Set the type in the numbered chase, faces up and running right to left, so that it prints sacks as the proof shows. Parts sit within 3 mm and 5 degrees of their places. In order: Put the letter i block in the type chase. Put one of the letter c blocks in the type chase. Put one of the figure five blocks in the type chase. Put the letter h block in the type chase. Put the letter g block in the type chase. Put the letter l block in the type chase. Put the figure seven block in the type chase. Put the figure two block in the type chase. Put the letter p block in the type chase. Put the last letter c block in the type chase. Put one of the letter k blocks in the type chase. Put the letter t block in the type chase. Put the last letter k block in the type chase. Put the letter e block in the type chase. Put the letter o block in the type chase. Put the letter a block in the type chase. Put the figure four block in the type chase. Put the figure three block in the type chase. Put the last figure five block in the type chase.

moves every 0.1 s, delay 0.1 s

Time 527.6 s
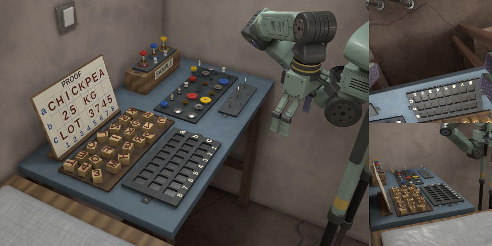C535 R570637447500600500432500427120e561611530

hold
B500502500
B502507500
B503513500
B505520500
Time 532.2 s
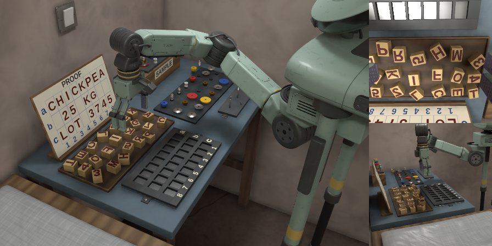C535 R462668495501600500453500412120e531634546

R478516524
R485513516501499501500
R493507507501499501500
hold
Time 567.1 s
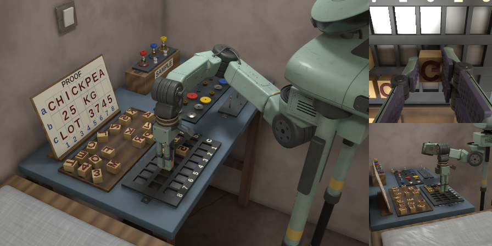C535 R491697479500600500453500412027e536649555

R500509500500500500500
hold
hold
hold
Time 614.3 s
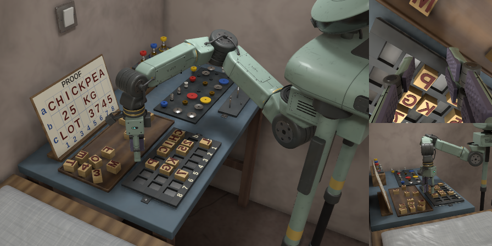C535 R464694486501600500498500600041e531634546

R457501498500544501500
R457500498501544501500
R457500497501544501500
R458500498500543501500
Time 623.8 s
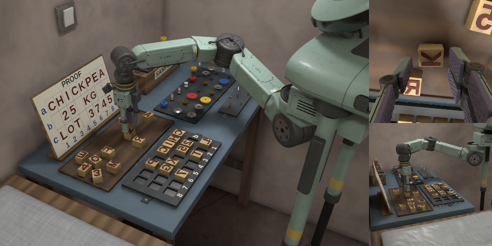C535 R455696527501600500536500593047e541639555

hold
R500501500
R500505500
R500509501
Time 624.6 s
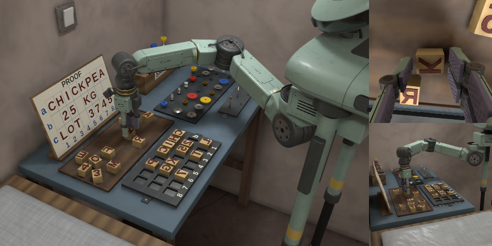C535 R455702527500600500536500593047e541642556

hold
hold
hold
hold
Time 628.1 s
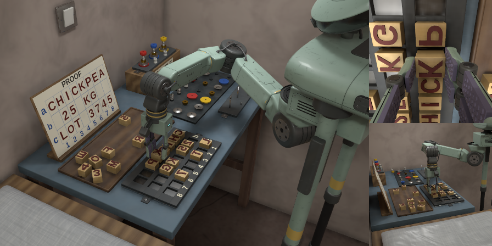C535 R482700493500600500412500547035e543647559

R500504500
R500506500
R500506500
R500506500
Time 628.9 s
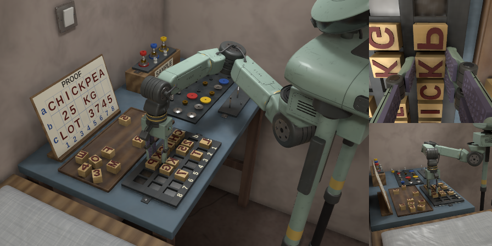C535 R482703493500600500412500547037e543648559

hold
hold
R500497500
R500493500
R500489500
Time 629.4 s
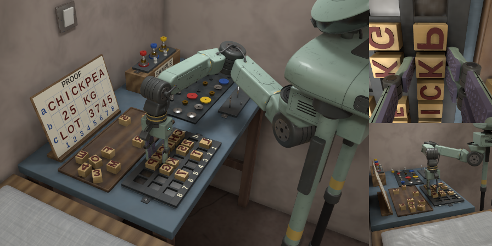C535 R482703493500600500412500547041e543648559

R499486500500501500500
R493484500500505500500
R485485500500511500506
R472489500500519500500
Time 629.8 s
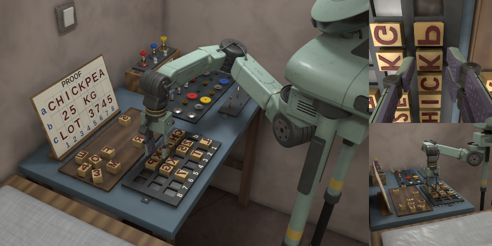C535 R481698493500600500413500549041e543645558

R461493500500526500500
R451496500500533500500
R444498500500538500500
R441500500500541501500
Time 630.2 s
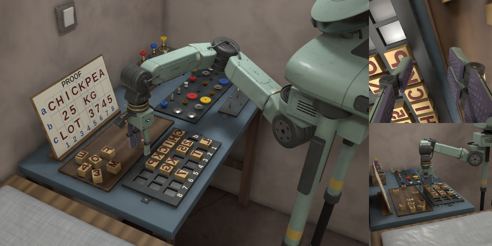C535 R466694493501600500436500577047e534641551

R442500500501540501500
R441500501501540501500
R442501500501540501500
R447503500500537501500
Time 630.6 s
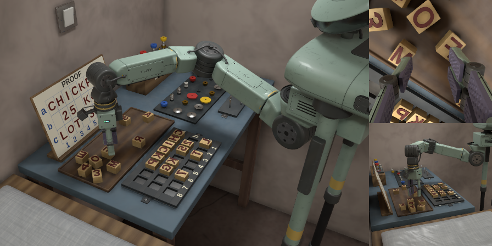C535 R441694494501600500488500599047e519640537

R455504500500531501500
R467506501501522502500
R478507500501515502500
R489505501501508501500
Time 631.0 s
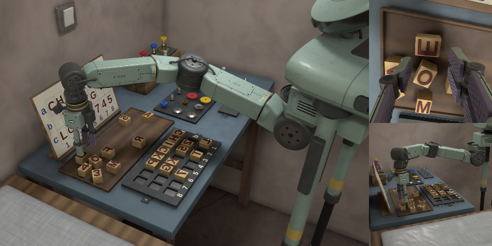C535 R422695494501600499533500594047e508643521

hold
hold
hold
R500505500
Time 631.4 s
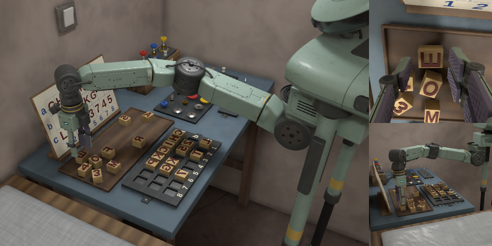C535 R420696494500600500540500592047e506644518

R500510500
R500514501
R499514501
R500512500
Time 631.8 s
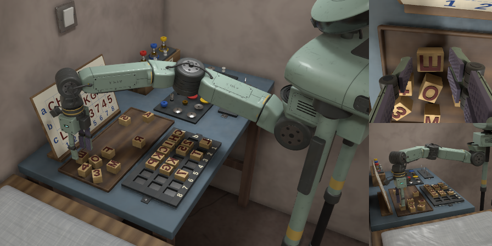C535 R420700494500600500540500592047e506646519

R500508499500499500483
hold
hold
R500500500
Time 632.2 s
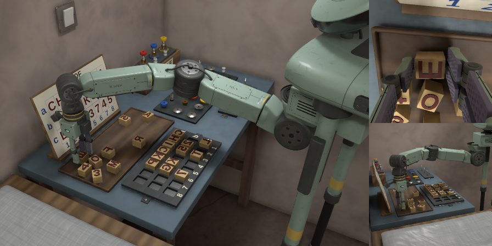C535 R420703494500600500539500592039e506647519

hold
hold
R500499500500500500493
R500495500
R500490500
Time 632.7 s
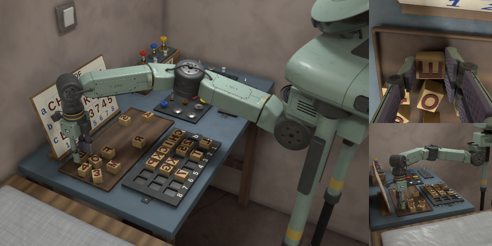C535 R420703494500600500539500592035e506647519

R500485500
R501482500
R506481498500496500500
R513481496500490500500
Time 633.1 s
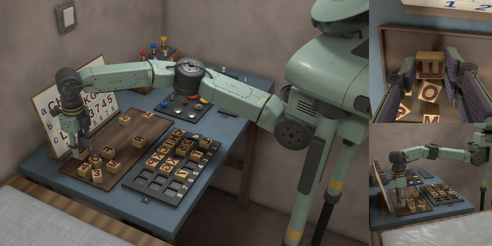C535 R420698494500600500539500592035e506645518

R524485493500481500500
R534490490500473500500
R543495487500466499500
R548498485499462499500
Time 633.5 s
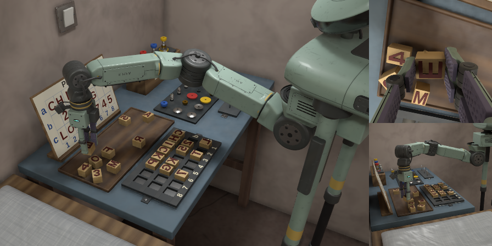C535 R429691491499600501515499599035e512640526

R550499484499460499500
R551500484500460499500e519504526
R550500485500460498500e517505522
R549502485500461498500
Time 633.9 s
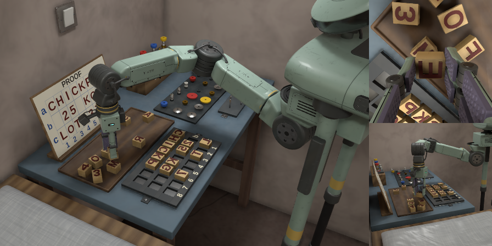C535 R449691484499600501459499591035e521639539

R546503486499464499500
R539505487499469499500
R529509490500476499500
R520514494500484499500
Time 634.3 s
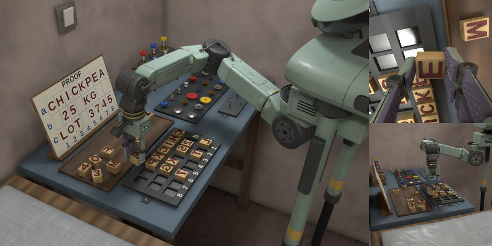C535 R468692479499600500420499559035e528640546

R510515497500492499500
R503515499
R499512500
R499509500
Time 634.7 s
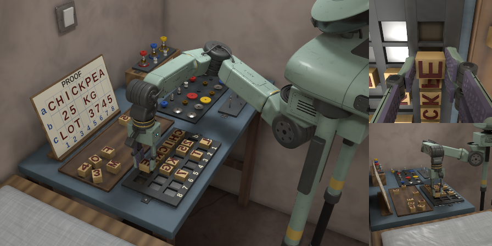C535 R474698477500600501411500547035e529644548

R500504500
hold
hold
R500500500
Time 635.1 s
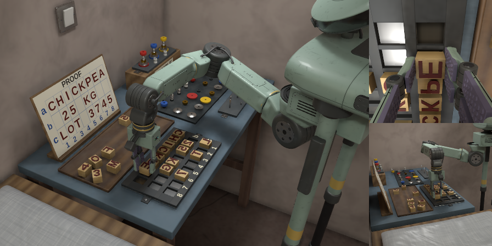C535 R473700477500600501412500547035e528645548

R500501500
R500504500
R500506500
R500507500
R500506500
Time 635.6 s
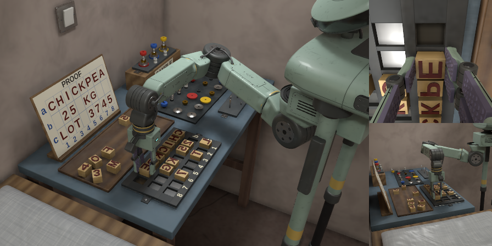C535 R473702477500600500412500547035e528645548

R500504500
R500502500500500500510
R500501500500500500505
hold
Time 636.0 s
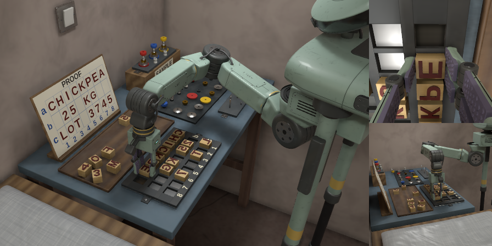C535 R473703477500600501412500547039e528646548

hold
hold
R500497500
R500493500
R500488500
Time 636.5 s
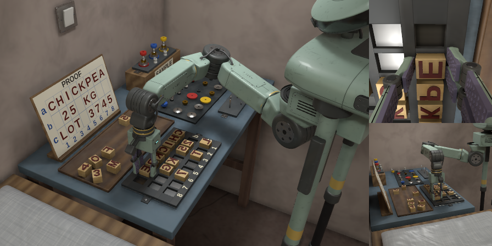C535 R473703477500600500412500547041e528646548

R499486500
R492485502500502500500
R483485504499504500506
R469489508500506500500
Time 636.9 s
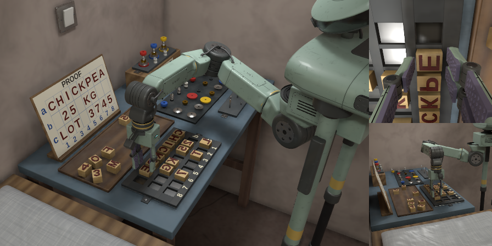C535 R472697477500600500412500548041e528643547

R457493512500508500500
R446497515500510500500
R440499516500511500500
R443502516501511500500
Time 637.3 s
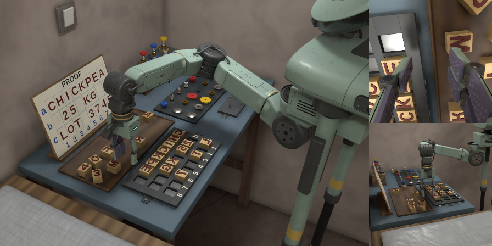C535 R455694482500600500418501557047e522643542

R450503514501510501500
R464505510500507502500
R476507506500505502500
R487506504
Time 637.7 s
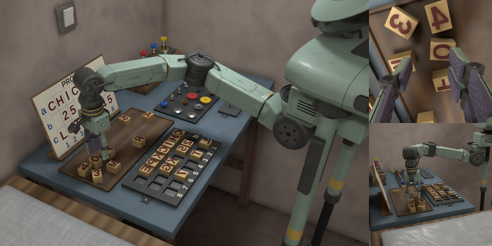C535 R435695488501600500427501568047e513644531

hold
hold
hold
R500505500
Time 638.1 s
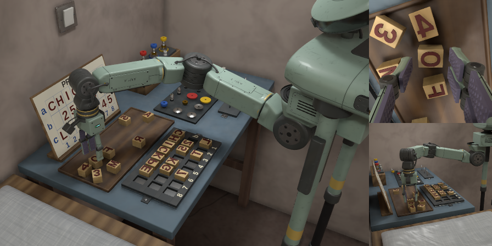C535 R432696489500600500428500570047e512645529

R500509500
R500513501
R500514501
R500512500
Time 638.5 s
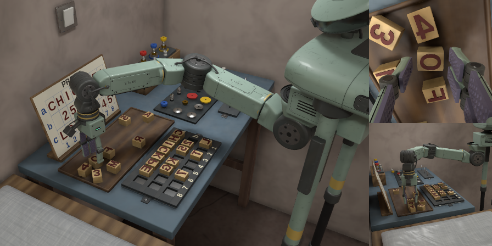C535 R432700489500600500428500570047e512647530

R500508500
hold
R500501500
R500500500500500500483
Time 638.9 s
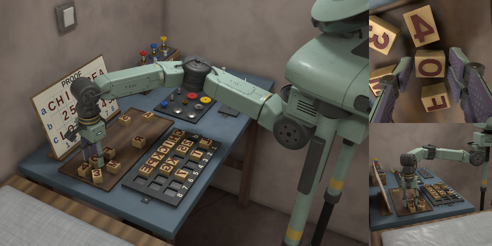C535 R432703489500600500428500570047e512649531

hold
R500500500
hold
hold
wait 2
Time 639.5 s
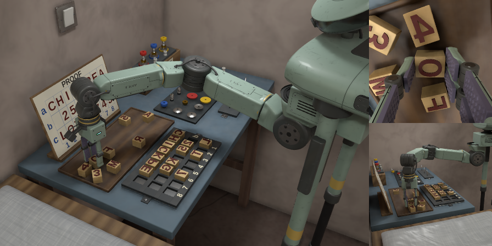C535 R432703489500600500428500570036e512649530

hold
R500499500500500500493
R500495500
R500490500
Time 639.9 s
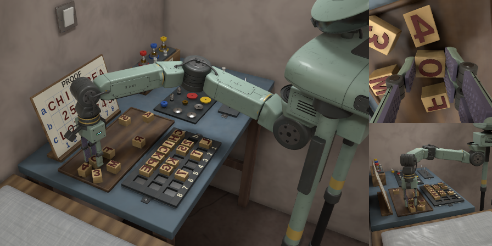C535 R432703489500600500428500570035e512649530

R500485500
R501482500
R507481501500499500500
R515481503
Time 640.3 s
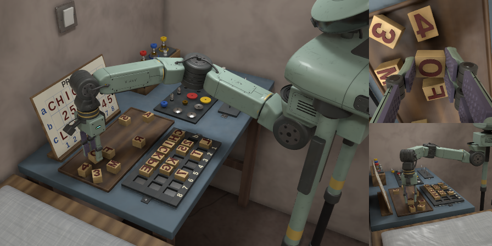C535 R432696489500600500428500569035e512646530

R527486506500497499500
R538490508500496499500
R549495509500495499500e531497535
R555497510500495499500e536499537
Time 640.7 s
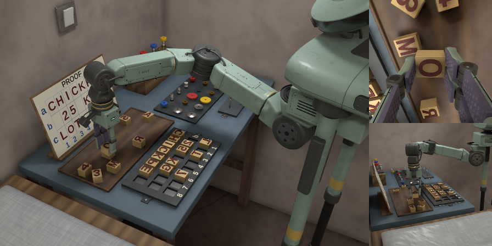C535 R445691491499600500425499566035e519642538

R557500511500495499500e538500535
R558500511500495499500
R559500511499495499500
R559500511499494499500
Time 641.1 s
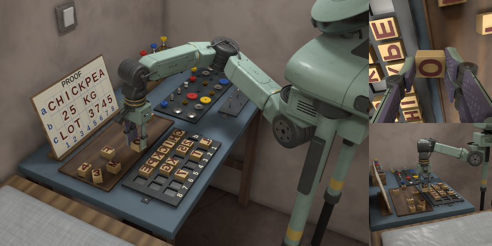C535 R469691496499600501420498560035e535641552

R559501511499494498500
R557501511500495498500
R557501511500495499500
R558501511500494499500
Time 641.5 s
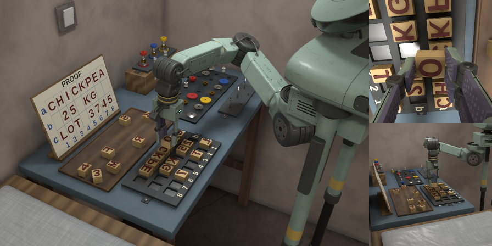C535 R493691500499600500416499554035e554642563

R552502510500495499500
R544505509500496499500
R533509507500497498500
R522513504499498498500
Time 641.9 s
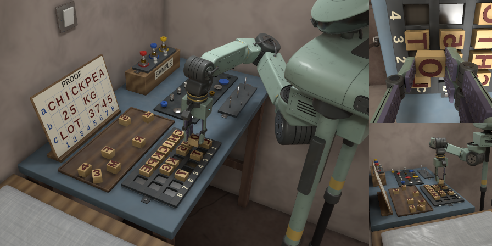C535 R514692504499600501412499548035e574645569

R511515502e509514504
R503514501500499500500
R500512500
R500509499
